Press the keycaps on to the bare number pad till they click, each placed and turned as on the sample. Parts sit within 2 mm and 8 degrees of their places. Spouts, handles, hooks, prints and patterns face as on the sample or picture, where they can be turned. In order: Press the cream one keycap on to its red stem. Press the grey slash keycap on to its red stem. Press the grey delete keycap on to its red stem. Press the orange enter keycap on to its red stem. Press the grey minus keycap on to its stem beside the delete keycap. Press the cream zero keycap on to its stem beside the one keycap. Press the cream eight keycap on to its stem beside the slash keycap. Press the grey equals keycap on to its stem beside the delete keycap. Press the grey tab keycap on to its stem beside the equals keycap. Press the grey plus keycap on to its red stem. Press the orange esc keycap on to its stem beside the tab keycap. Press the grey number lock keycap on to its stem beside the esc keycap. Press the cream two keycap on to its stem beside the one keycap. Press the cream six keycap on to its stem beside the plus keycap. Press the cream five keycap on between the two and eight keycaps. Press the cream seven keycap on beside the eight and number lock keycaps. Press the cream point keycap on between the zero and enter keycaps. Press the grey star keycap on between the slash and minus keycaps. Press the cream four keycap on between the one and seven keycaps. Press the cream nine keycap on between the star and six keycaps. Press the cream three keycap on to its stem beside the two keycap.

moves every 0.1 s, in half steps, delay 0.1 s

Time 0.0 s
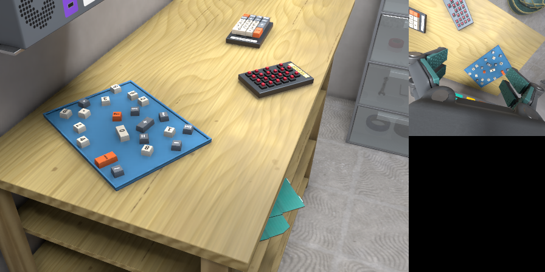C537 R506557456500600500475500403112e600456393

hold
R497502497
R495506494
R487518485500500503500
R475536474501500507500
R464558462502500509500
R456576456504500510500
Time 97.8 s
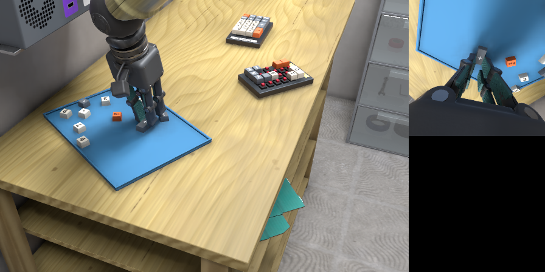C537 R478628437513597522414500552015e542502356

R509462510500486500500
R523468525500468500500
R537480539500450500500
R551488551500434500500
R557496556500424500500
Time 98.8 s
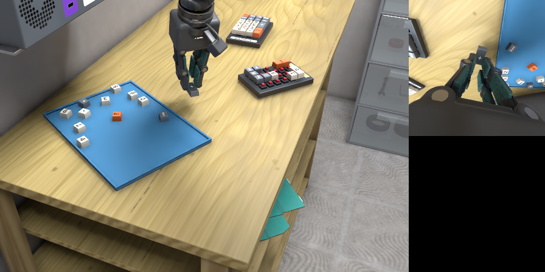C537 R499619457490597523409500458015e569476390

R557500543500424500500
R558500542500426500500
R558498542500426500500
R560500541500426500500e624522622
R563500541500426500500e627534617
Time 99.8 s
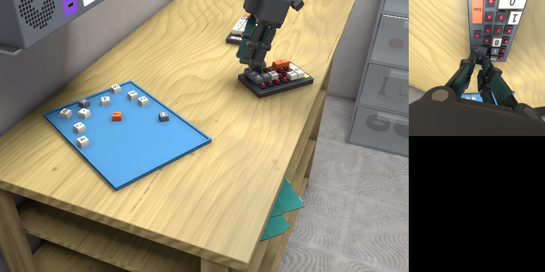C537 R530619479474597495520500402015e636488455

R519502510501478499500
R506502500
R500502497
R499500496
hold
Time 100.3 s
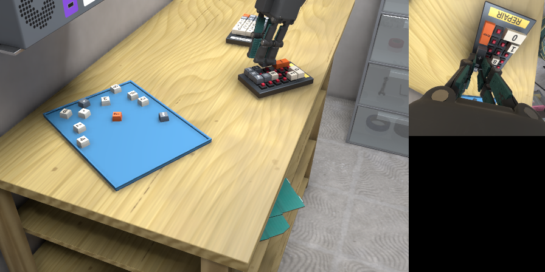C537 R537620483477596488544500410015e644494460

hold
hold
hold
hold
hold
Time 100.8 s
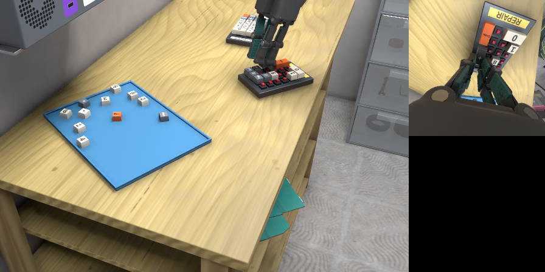C537 R537621483477597488544500410015e644494460

R500498497
hold
R500502500500498500500
R499504499
R497508497
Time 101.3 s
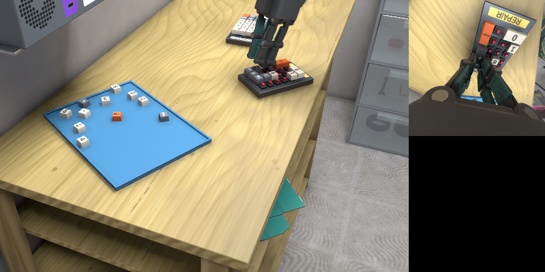C537 R537621483477597488544500410015e644494461

R500510497
R499510499
R499510499
hold
R499506499500500500510
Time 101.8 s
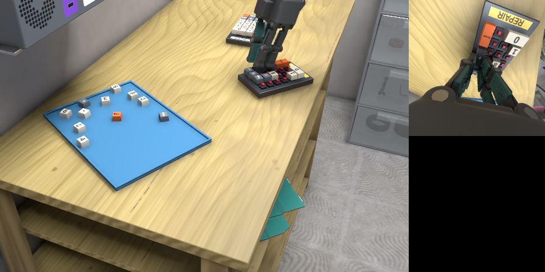C537 R537623483477597488545500410015e643495461

R499506499500500500506
hold
hold
hold
hold
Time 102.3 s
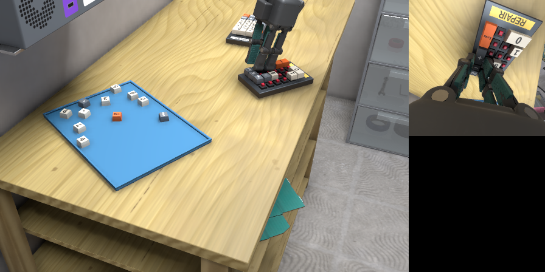C537 R537624483477597489545500411021e642495461

hold
R500494497
R500488497
R499488499
R497494500
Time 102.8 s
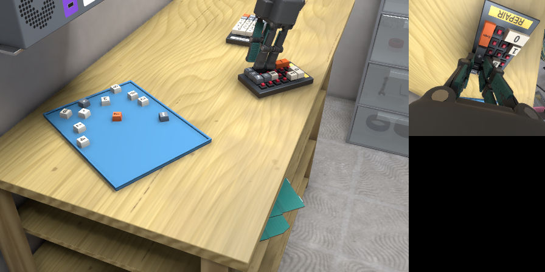C537 R537623483477597489545500411021e642495461

hold
hold
R500498497500500500479
hold
hold
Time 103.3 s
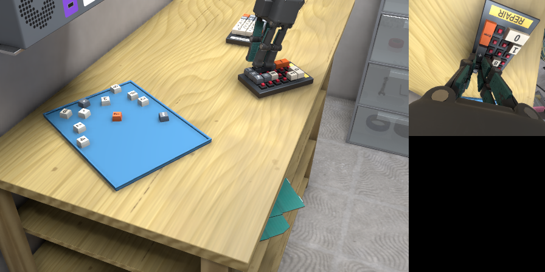C537 R536622483477597489545500411005e642495461

hold
R500500500
R500506500
R499512499
R499518499
R497524497
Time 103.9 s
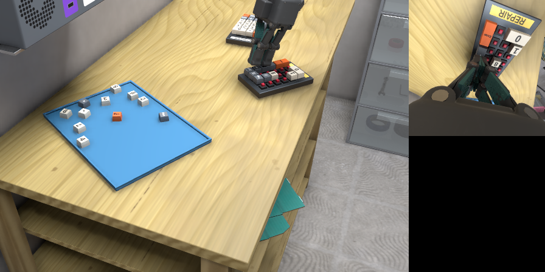C537 R536623483477597489545500411000e642495461

R497532497
R497538497
hold
R499538499
hold
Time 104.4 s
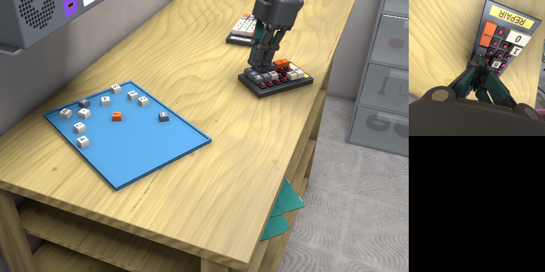C537 R536624483479597491545501411000e639494460

hold
R499518499
R501500499
R499490499496500504500e528510510
R496484496498500504519
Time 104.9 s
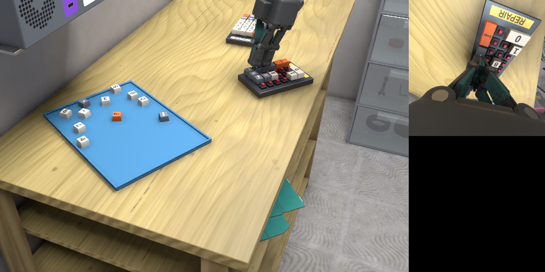C537 R536623483478597489545500411000e641494460

R480478486499502501500
R459478475499506501500
R430486460500512503500
R408492448498514504500
R395496441498516504500
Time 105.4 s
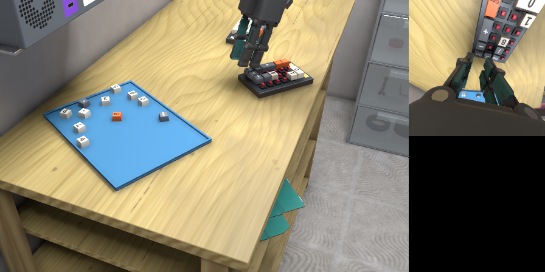C537 R525619477475596489539500408025e636493459

R390498439500518506500
R392498438500518506500
R391496437498518507500
R392498438498516507500
R390500439498516507500
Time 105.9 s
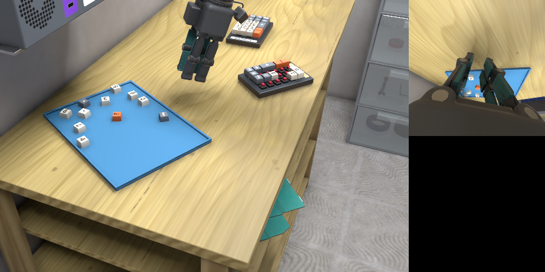C537 R496619461469595492524500403025e610490448

R391504437498518507500
R391506437498518507500
R397512441501516507500
R405516447501514507500
R429516462500510506500
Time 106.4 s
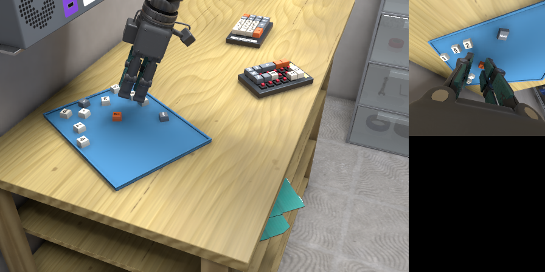C537 R470621446464593496511500401025e584492432

R455512476500508503500
R478506490
R492502497
R499502499
hold
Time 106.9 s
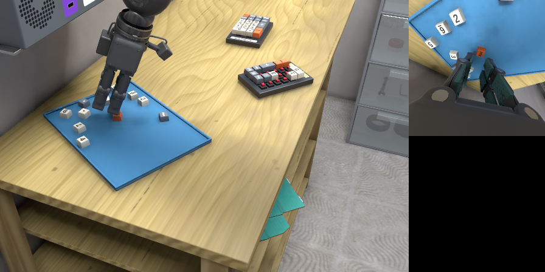C537 R458624440462593498505500400025e573495425

R500500500
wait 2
R500506500
R499512499
R497514500
R499514499
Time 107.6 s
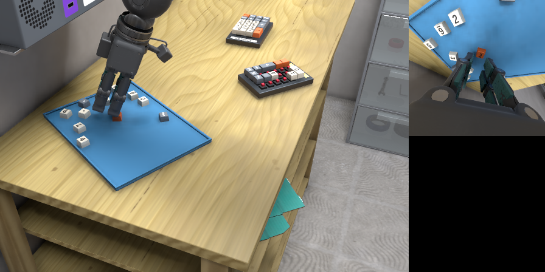C537 R458626440462593498505500400025e573496426

R500508500
R500504500
hold
R501500499500500500485
hold
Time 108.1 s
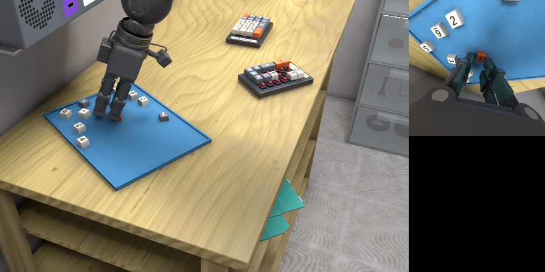C537 R458628440462593498505500400025e572498426

hold
hold
hold
hold
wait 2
R499486499500500500490
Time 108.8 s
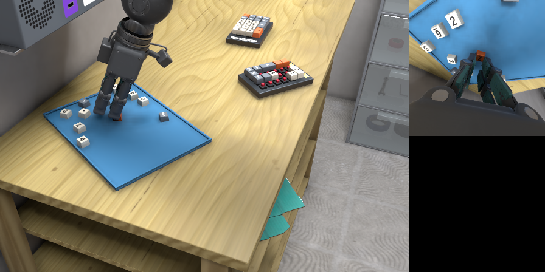C537 R458628440462593498505500400016e572497426

R501472499500498500500
R510464499500494500500
R524464500500488500500
R557472501500468500500
R591478503500448500500
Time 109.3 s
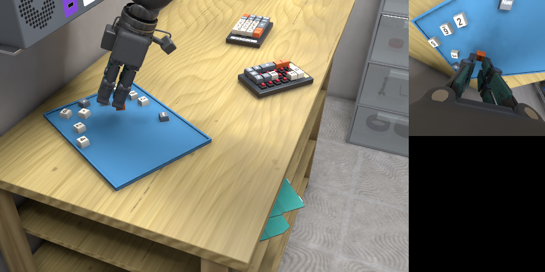C537 R462621440462593496512500401015e577494428

R614488508499436501500e616508601
R623498512499428499500e611514589
R624502513499422499500e613534592
R626502519499418499500e618550594
R626500528499416499500e612562588
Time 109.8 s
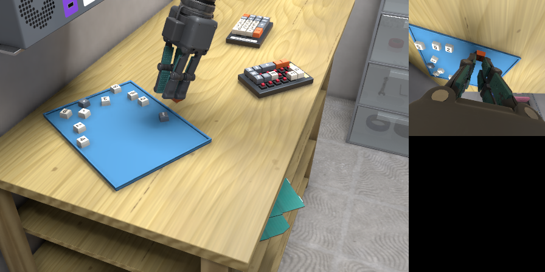C537 R489619443470592476563501422015e605496451

R620500533500416497500e599562573
R611502538500416497500e582558556
R605500543500416497500e565552544
R599502551501418499500e550544533
R590502557501420499500e541536525
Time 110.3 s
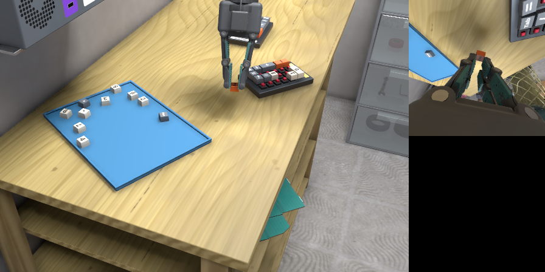C537 R523618453498592462600501496015e631511469

R573504550500432497500
R553504539500446497500
R530504524501468499500
R513504512501486499500
hold
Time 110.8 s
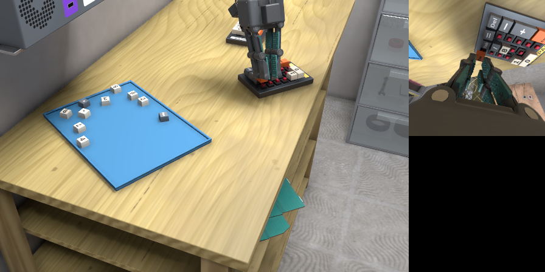C537 R537620464515592465591501542015e639518473

R500502500501498499500
hold
R500502497
hold
hold
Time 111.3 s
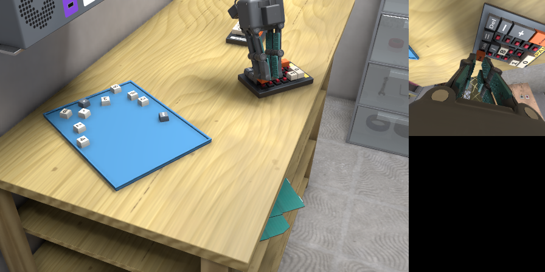C537 R538620464517592466590500543015e638518473

R500498500
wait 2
R501500499
R503504500
R503508500
R501510499
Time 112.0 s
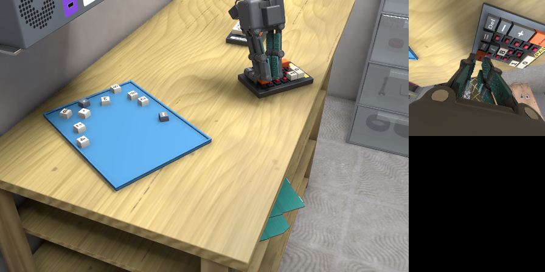C537 R538621464517592466590500543015e638518473

R500510497
R500508500
R500504500
R500504497500500500510
R500500497500500500506
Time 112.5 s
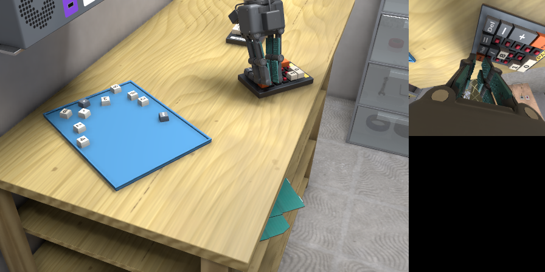C537 R538623464517592466590500543015e638519474

hold
hold
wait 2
R500492497
R502486496
R502488496
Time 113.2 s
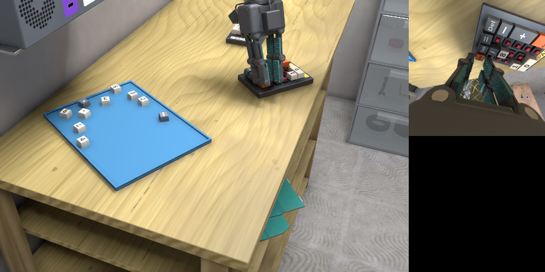C537 R538623464517592465590500543021e638519473

R503496495
R502500496
R500500497500500500479
hold
hold
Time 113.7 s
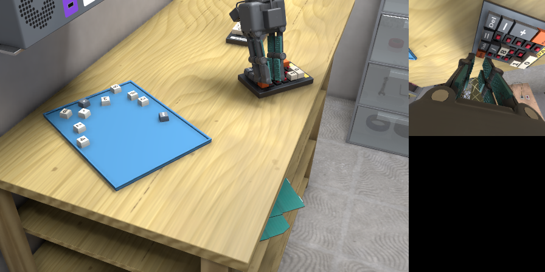C537 R538622463516592466590500543012e639518473

hold
R500502500
R500508500
R500514497
R502518496
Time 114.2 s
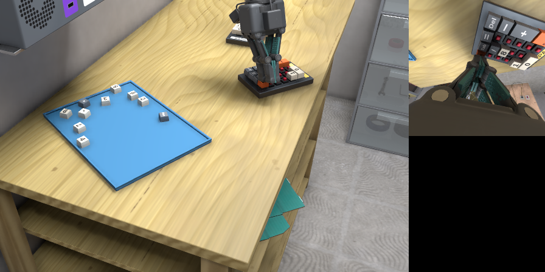C537 R538622463516592466590500543000e638519473

R503526495
R503534495
R503536495
hold
hold
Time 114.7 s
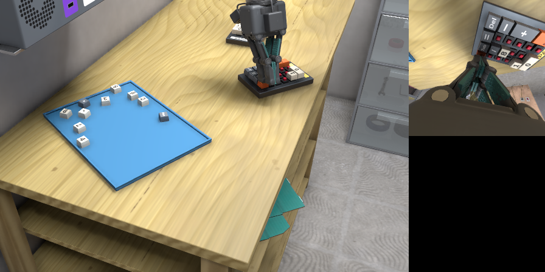C537 R538623463515594468590500543000e638518473

R503516497
R501498499
R501488499496502498500
R496482496497504500519
R482478486500516500500e499494499
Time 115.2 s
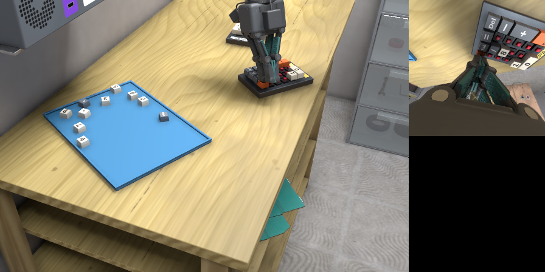C537 R538622463516592465591500542000e639518473

R463480479503532500500
R440488468504552502500
R420494458506570500500
R409498455506580500500
R404498454506584500500
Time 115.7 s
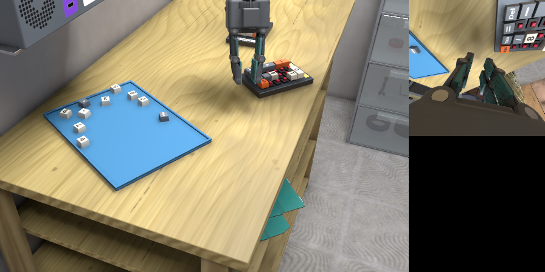C537 R524619456501594465600499499025e633513470

R403498457507586499500
R402500459507586499500
R403504460507584499500
R409508463506582498500
R413512468503580497500
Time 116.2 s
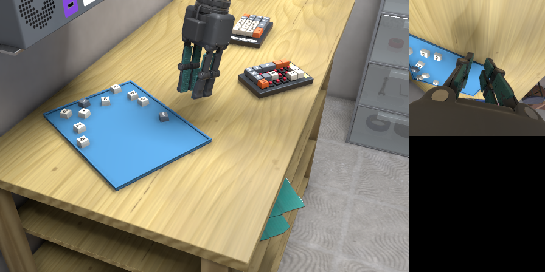C537 R500620446481596477576499435025e611496454

R418516471503574497500
R439518476503556497500
R459514483503534500500
R479510492501516501500
hold
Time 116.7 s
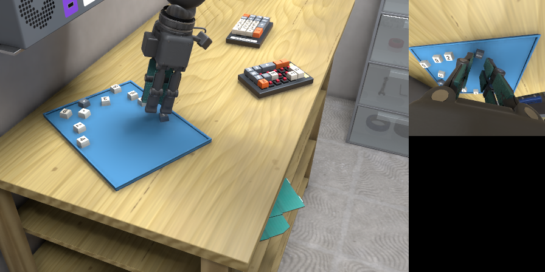C537 R482624439475597493528500404025e586488431

R499502499
R499500499500500500500
hold
hold
R501500499
R501500499
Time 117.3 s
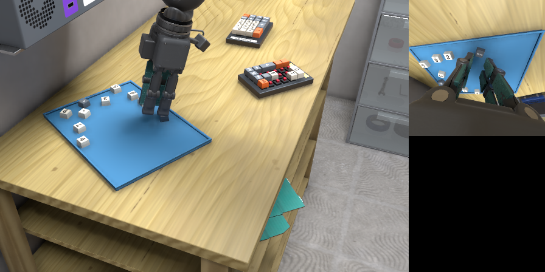C537 R481625439475597493527500404025e584488429

hold
hold
R500504500
R501510501
R500514500
R501514499500498500500
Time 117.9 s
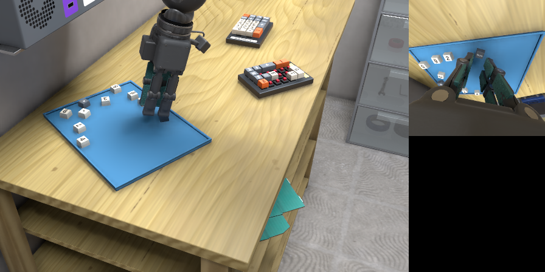C537 R481626439475597493527500404025e584489430

R501510499
hold
hold
R499498499500500500485
hold
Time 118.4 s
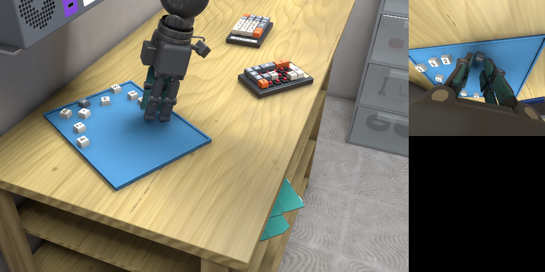C537 R481628439475597492528500404025e583490430

hold
hold
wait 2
R501488499500500500490
R501474499500502500500
R504464502501506499500
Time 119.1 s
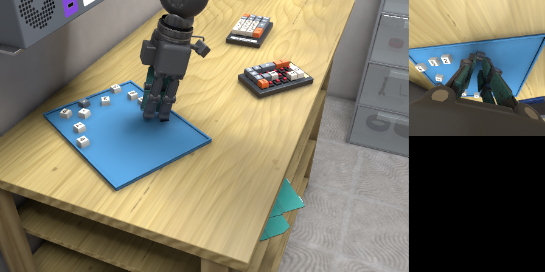C537 R481627439475597492528500404015e584489430

R508462506501512499500
R519470515500532500500
R532480525500552500500
R545490532500570500500
R552496537501580499500
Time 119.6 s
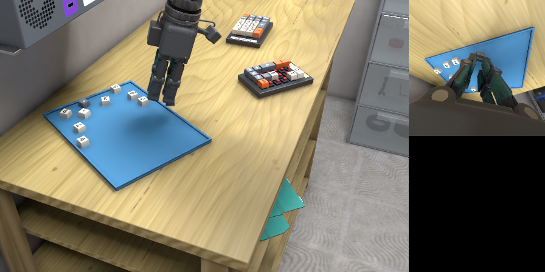C537 R485619443474597498505500400015e586481423

R556498539501584499500
R559498539501584499500
R561500539500584500500
R563500538499584499500
R564502537500584497500
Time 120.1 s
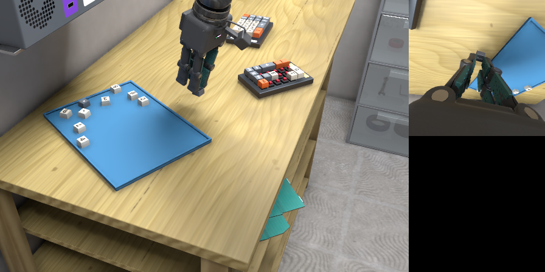C537 R501619453480597517434499425015e578472399

R565502534500584497500
R565500531501584499500
R566500530501584499500
R568502525500584497500e453532440
R567502524499584499500e455536452
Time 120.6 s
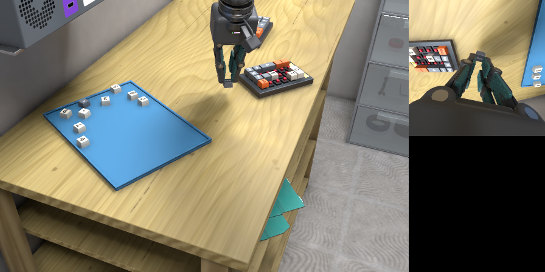C537 R518619463497597526400499494015e566475378

R568502523499584499500e453542459
R567500521499584499500e454544469
R564500518500584497500e457544479
R557502516500578497500e464542489
R549504513499566499500e472536498
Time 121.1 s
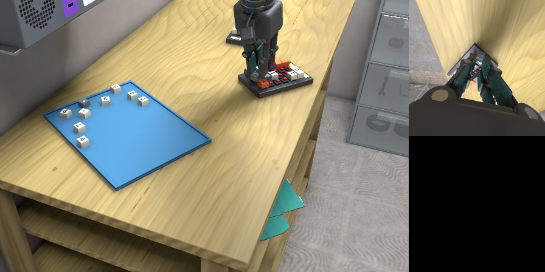C537 R536619468517597519425500566015e555485369

R535504509500548500500
R521504506501528499500
R508504501
R501504499500502500500
hold
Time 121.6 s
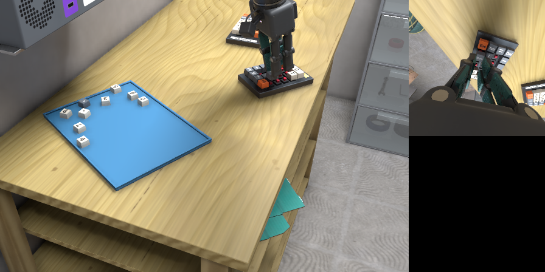C537 R544620471523597512455500590015e550492369

hold
R500500500
hold
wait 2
R500502500
R500504500
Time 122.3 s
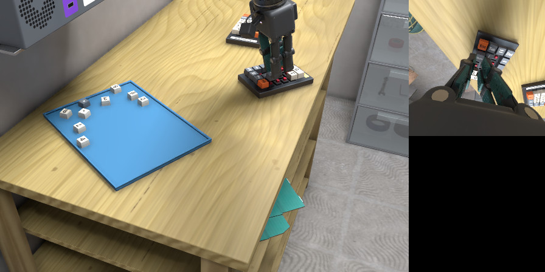C537 R544620471523597512456500590015e550492370

R500508500
R500508500
R500508500
R501506499
R501504499
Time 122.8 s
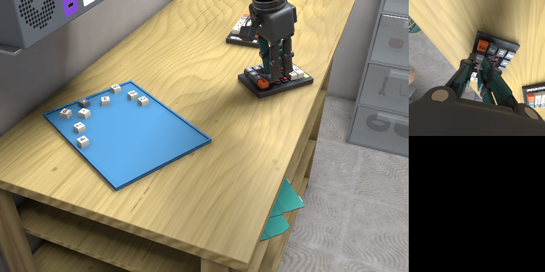C537 R544622471523597512455500590015e549493371

R500502500500500500510
R500500500500500500506
hold
hold
hold
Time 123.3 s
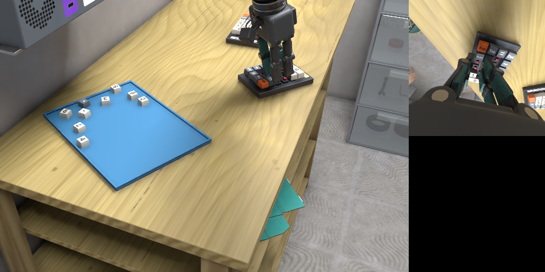C537 R544623471523597512455500590021e549493371

hold
R501498499
R503494500
R506494500
R507498502
hold
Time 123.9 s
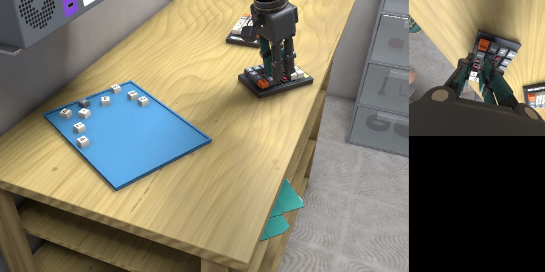C537 R545622471523597512455500590021e550492371

hold
R499498499500500500479
hold
hold
hold
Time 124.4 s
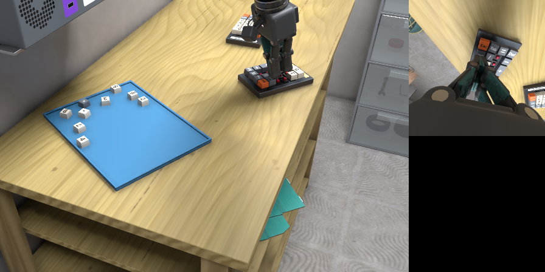C537 R545622471523597512455500590000e550492371

R501500499
R501506499
R500512500
R501518501
R501524501
R503532503
